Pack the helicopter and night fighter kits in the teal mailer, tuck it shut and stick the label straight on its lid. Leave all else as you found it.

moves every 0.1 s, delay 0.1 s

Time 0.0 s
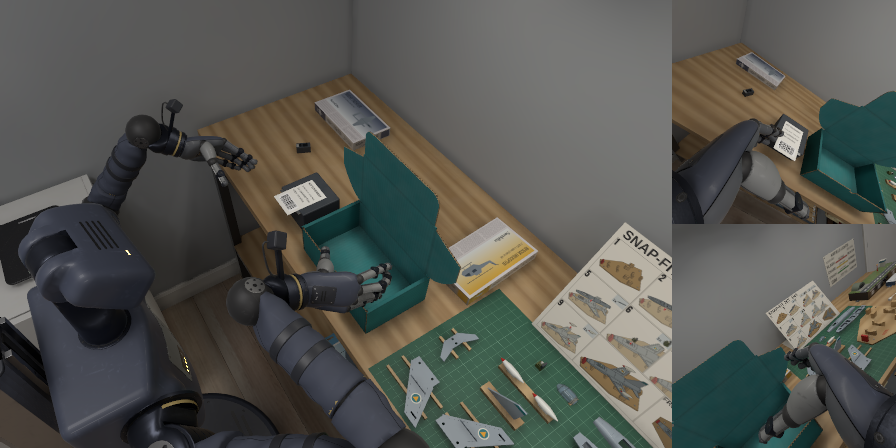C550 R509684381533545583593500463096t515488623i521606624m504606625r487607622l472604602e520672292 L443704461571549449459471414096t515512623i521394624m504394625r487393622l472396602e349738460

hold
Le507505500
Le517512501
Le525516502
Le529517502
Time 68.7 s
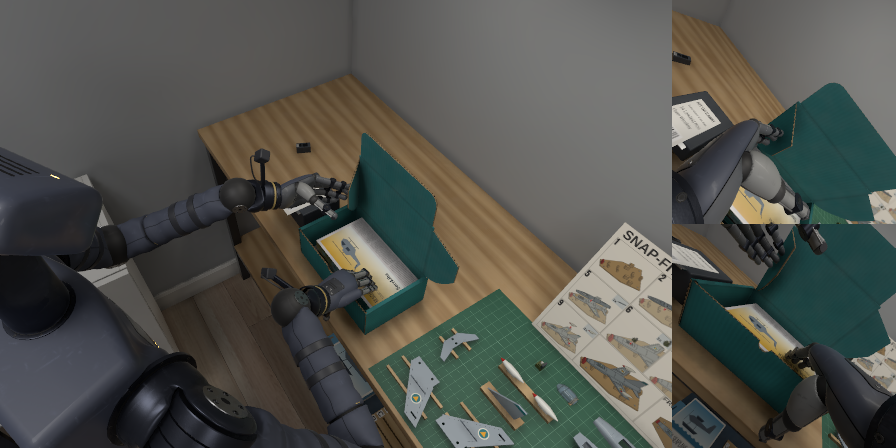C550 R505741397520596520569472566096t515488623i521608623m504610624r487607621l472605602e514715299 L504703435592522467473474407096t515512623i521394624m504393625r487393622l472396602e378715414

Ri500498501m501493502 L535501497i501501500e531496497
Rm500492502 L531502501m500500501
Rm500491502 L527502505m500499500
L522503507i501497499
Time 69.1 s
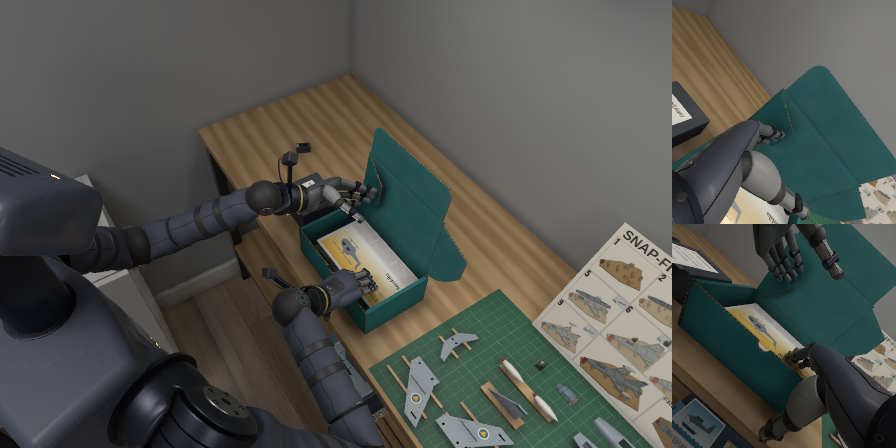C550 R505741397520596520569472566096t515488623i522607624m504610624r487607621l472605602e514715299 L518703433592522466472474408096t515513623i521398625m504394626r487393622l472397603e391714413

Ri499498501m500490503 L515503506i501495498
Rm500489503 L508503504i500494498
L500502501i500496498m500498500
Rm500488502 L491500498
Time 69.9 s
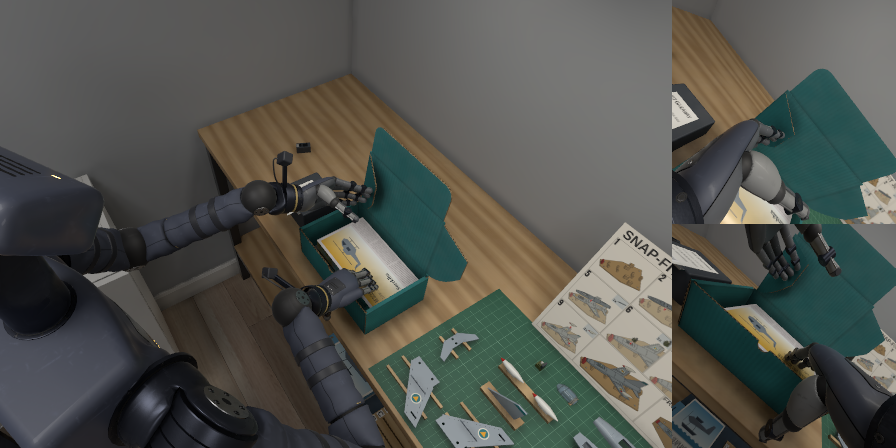C550 R505741398520596520569471566096t515488623i521606624m504609625r487607621l472605602e514714299 L511702433592522466472474407096t515513623i521397625m504393625r487393622l472397603e389715412

Rm500486502 L460499498i500497499e459502503
L465499500i500501500m500501500e464499502
Rm500486502 L480500501e478498502
Rm500486502 L494500501
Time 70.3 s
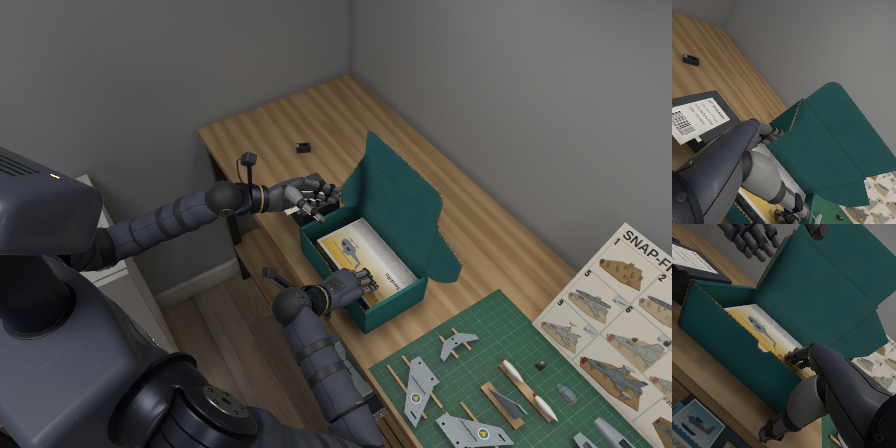C550 R505741398520596520569471566096t515488623i521605624m504608625r487607621l472605602e514714299 L495702432592522467473474407096t515513623i521394624m504393625r487393622l472397603e372716413

Rm500485502
Li500501501
Rm500485503
hold
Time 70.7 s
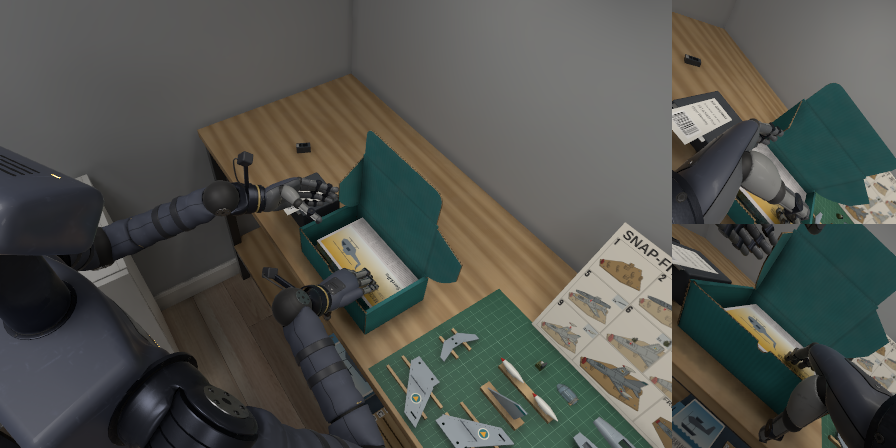C550 R505741398520596520569471566096t515488623i521605624m504608625r487607621l472605602e514714299 L494702432591522466472474408096t515513623i521394624m504394625r487393622l472397603e370716414

Rm500484503 L501501501
L502501502i500499500
hold
Rm500483502
Ri501500500 Li500499500
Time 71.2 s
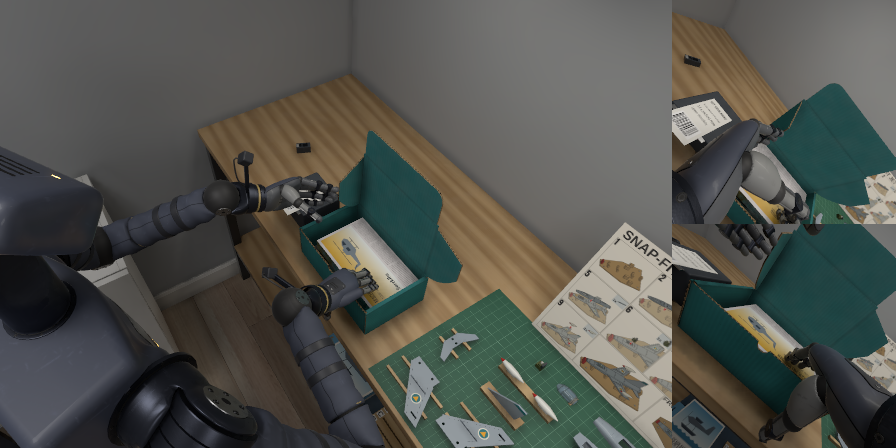C550 R505741398520596520569471566096t515488623i521605624m504607625r487607621l472605602e514714299 L495702433592522466472474408096t515513623i521395624m504394625r487393622l472397603e370716414

L501501500
Ri500501499
hold
R499504499498500502500i500501500m500483502 L500501500501500500500
R500495499499500501500 L499503499503502502500i500499500
R501482500500500501500 L497505497507504504500
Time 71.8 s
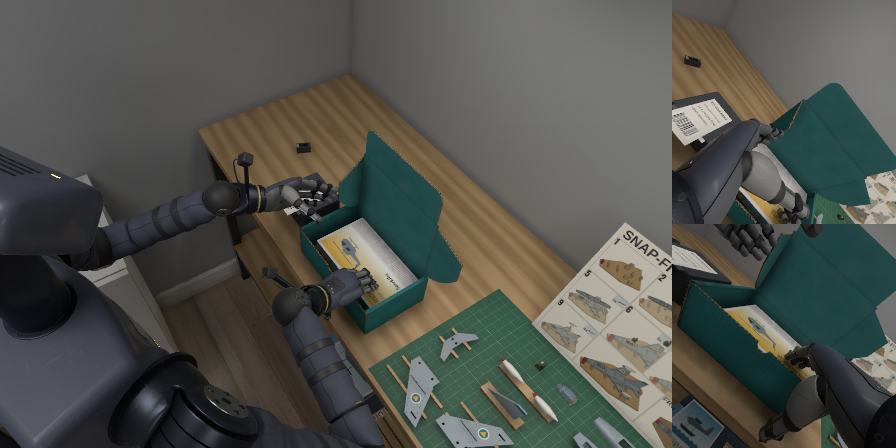C550 R505740398521596520569471566096t515488623i521607624m504604626r487607621l472605602e514714300 L494702432591523466472475407096t515513623i521394624m504394625r487393622l472397603e370716413

R503469500 L494508495513507507500
R508464497503502504500m500508499 L493510493518509510500i500501500
R519472488511507508500m500514498e511491481 L494511494520511511500
R529481481517511512500m500513498 L496513494520512511500
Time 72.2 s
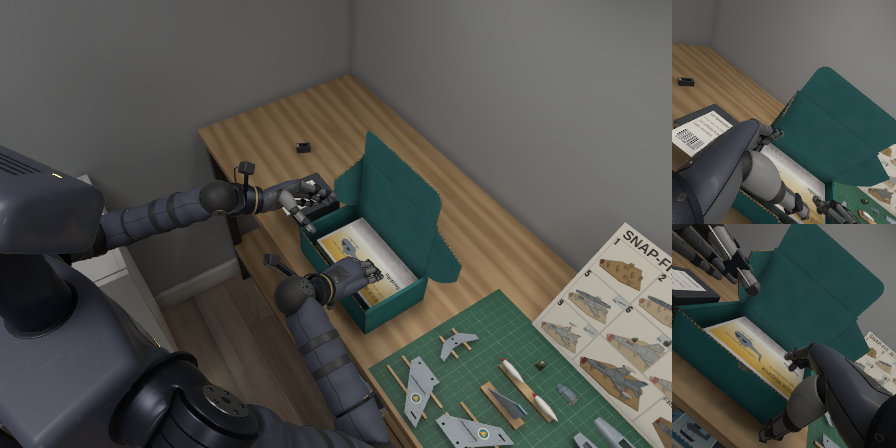C550 R508727397517595524572471563096t515488623i521606624m504596627r487607621l472605602e517712301 L492707430583541463464491407096t515513623i521397625m504394625r487393622l472397603e367712418

R533487478519512513500m500507499 L498514494519512511500
R533488479519512513500 L499514494519511511500
R531489480519511513500 L499513495519511511500e502483515
R531489482519512513500 L499513496520512511500
